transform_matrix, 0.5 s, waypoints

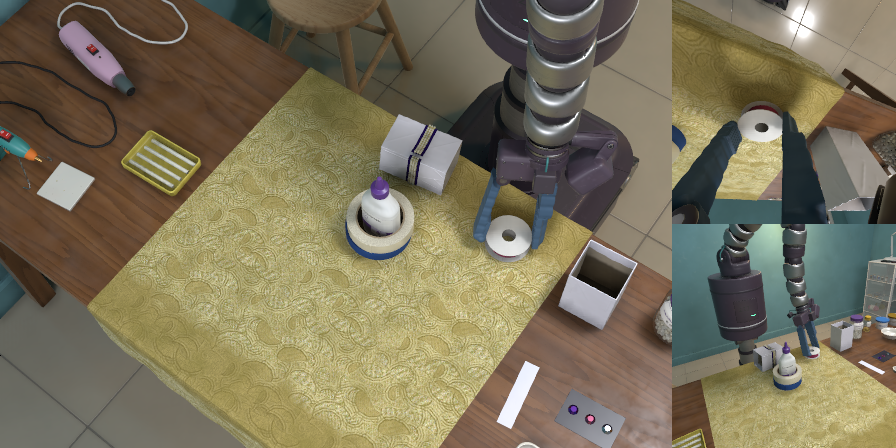R 438 228 25, 28 16 -95, -51 86 0, 74. Camera 1160 486 1448, -34 -33 -88, -61 79 -6
matrix: -0.813 -0.512 0.276 0.438 -0.486 0.859 0.164 0.228 -0.321 -0.001 -0.947 0.025; gripper: 0.074

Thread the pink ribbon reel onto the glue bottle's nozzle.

matrix: -0.817 -0.512 0.266 0.438 -0.482 0.859 0.173 0.228 -0.317 0.013 -0.948 0.035; gripper: 0.056
